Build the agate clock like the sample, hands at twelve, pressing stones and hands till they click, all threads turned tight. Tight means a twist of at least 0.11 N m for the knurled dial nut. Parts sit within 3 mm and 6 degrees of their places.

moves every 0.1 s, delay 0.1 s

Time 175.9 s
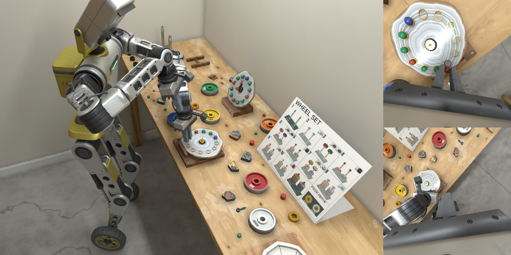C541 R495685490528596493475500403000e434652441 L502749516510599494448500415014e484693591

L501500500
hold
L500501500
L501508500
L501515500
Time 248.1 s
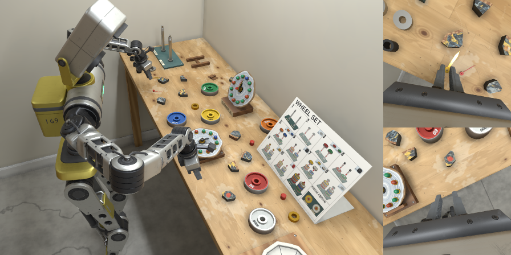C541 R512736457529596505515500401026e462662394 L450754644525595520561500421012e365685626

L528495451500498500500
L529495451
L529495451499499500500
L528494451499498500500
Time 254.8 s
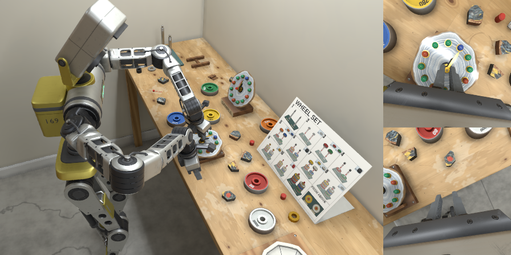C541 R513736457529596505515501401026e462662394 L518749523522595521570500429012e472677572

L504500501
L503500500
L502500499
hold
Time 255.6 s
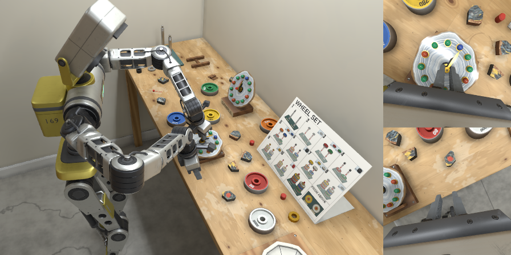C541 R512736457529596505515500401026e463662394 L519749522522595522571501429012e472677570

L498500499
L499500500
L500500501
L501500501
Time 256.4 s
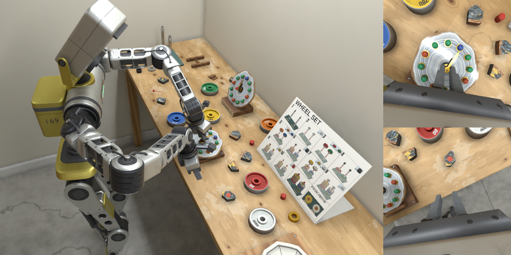C541 R513736457529596505515501401026e462662394 L518749522522595522571500429012e472677571

L501500501
L502500500
L501500499
L500500498
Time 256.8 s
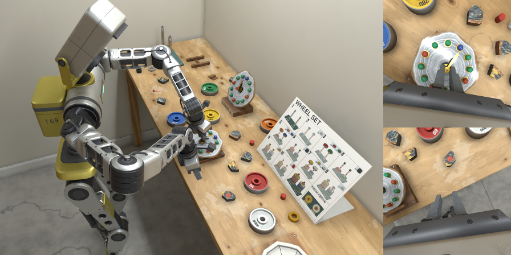C541 R512736457529596505515501401026e462662394 L519749523522595522571500429012e472677571

L498500499
L498500501
L500500502
L502500502
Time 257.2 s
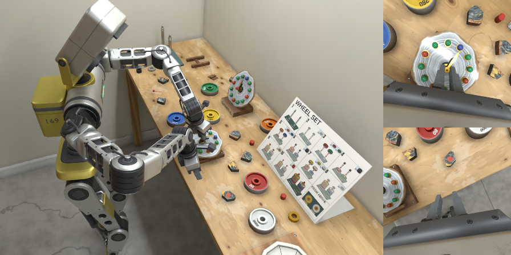C541 R513736457529596505515501401026e462662394 L518749523522595522571500429012e472677571

L502500500
L502501498
L500500498
L498500499
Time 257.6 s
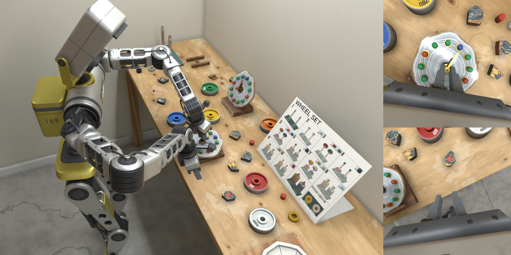C541 R512736457529596505515501401026e462662394 L519749522522595522571500429012e472677571

L498500501
L499500503
L501500502
L503500501
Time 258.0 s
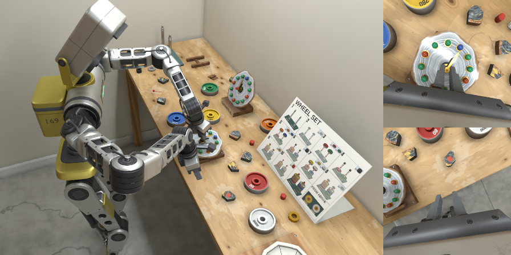C541 R513736457529596505515501401026e463662394 L518749523522595522570500429012e472677571

L503500499
L500500497
L498500498
L497500500
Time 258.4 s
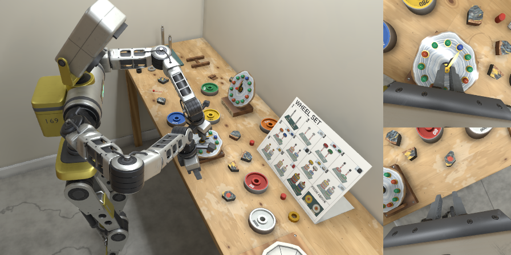C541 R513736457529596505515500401026e462662394 L519749522522595522571500429012e472677571

L498500501
L501500501
hold
hold
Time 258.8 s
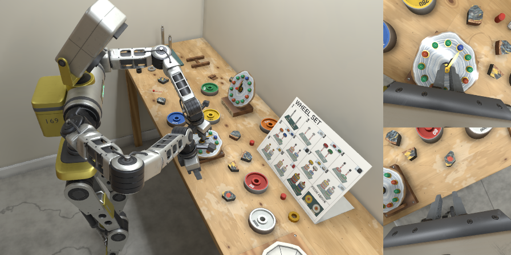C541 R513736457529596505515501401026e463662394 L518749522522595522571500429012e472677571

hold
L500501500
L500503501
L500504501
L500504500
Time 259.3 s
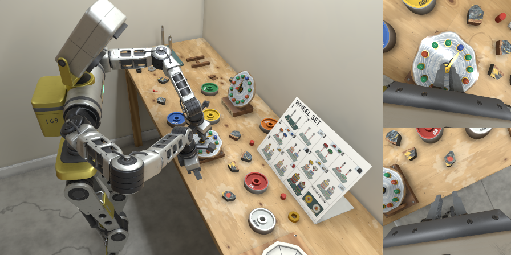C541 R513736457529596505515501401026e462662394 L518750523522595522571500429012e472678571

L500504500
L500505500
hold
hold
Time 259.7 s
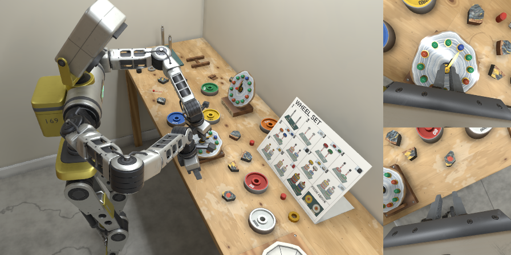C541 R512736457529595505515501401026e462662394 L518751523523595522571500429012e472678571

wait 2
L500504500
hold
L499504500
L499504501
hold
L500504502
L501504501
hold
L501504500
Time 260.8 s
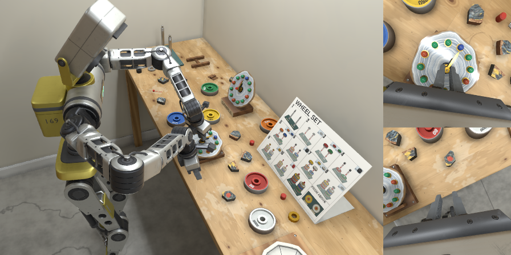C541 R512736457529596505515501401026e462662394 L518751523522595522571500429012e472678571

hold
L501505499
L501504499
L500504499
L499504498
hold
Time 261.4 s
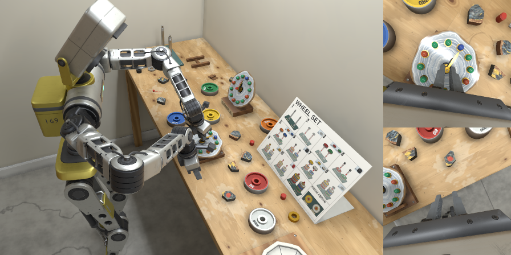C541 R512736457529596505515501401026e463662394 L519751522522595523571500429012e472678570

L498504499
L497504499
L497504500
L497504500
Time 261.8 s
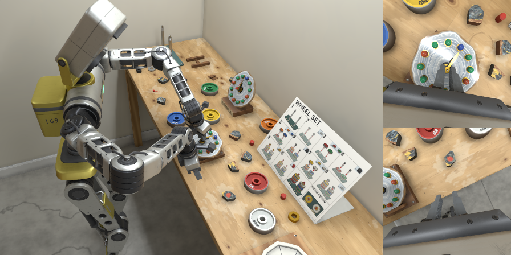C541 R513736457529596505515501401026e463662394 L518751522523595522571500429012e472678571

L497504501
L497504502
hold
L499505503
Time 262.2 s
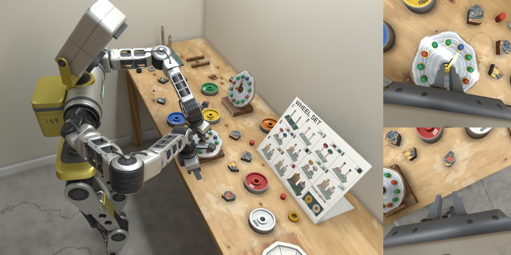C541 R512736457529596505515501401026e462662394 L518751523523595522570499429012e472678571

hold
L500504504
L501505504
L502505503
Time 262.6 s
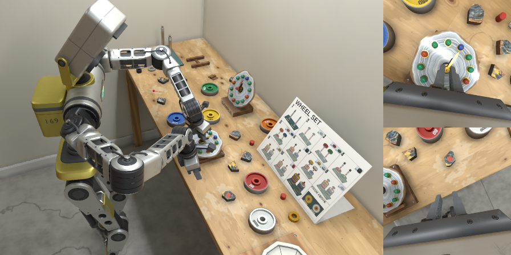C541 R512736457529596505515501401026e462662394 L518751523523595521570499429012e472678572

L503505504
L503504503
L504504503
L504504502
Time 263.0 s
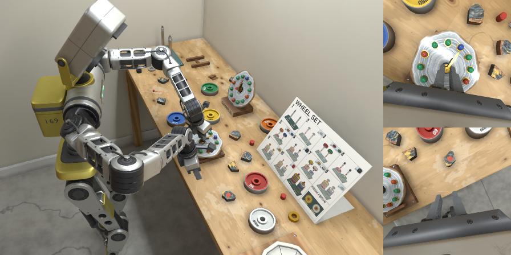C541 R512736457529595505515501401026e462662394 L519751523522595522570500429012e472678571

L504505501
L504504500
L504504500
L504504499
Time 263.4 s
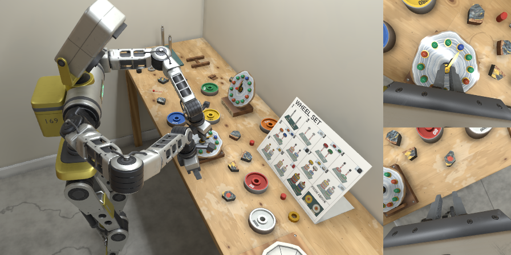C541 R512736457529595505515500401026e463662394 L519751523522595522571501429012e472678570

L503504498
L503504497
L502504498
L500503498
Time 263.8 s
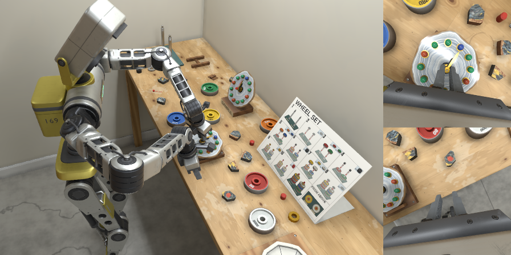C541 R512736457529595505515500401026e463662394 L519751522522595523571501429012e473678570

L499503499499499500500
L498504500
hold
L498504500
hold
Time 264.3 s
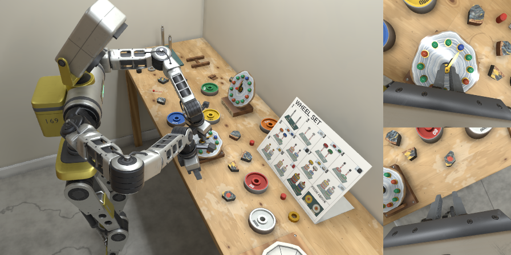C541 R512736457529596505515501401026e463662394 L519751522522595523572500430012e473678570

L497504499
L497504500
L496504500
hold
L496505501
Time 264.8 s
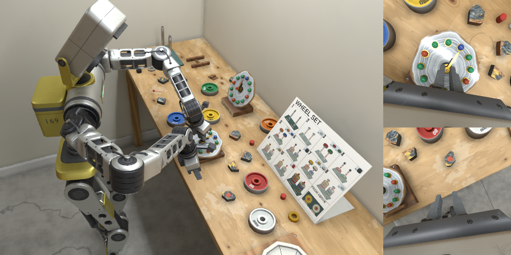C541 R513736457529596505515501401026e463662394 L518751522523595522571499430012e472678571

L495505501
L495504502
L494505503
L495505504
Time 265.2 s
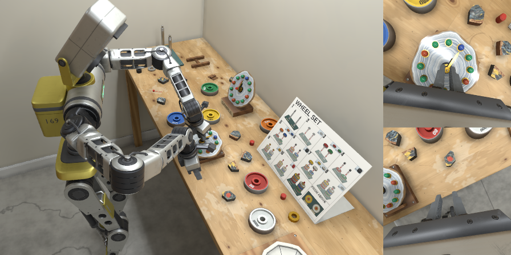C541 R513736457529596505515501401026e462662394 L518751523523595522571499430012e472678571

L494505504
L496505504
L498505502501500501500
L499506502500500500500
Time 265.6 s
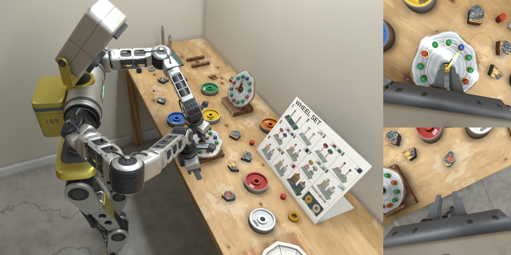C541 R513736457529596505515501401026e462662394 L518751523523595521571498430012e472678572

L500506500
L499505499500500500500
L498503500
L501500500
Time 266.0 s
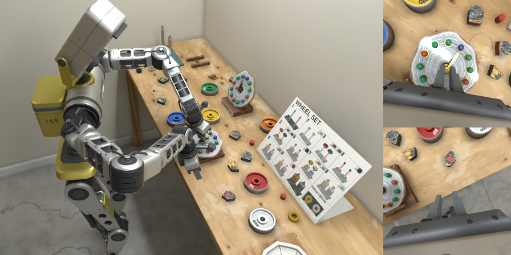C541 R512736457529596505515501401026e462662394 L518751523525594522571497430012e472678572

hold
hold
hold
hold
L500500500500500500512
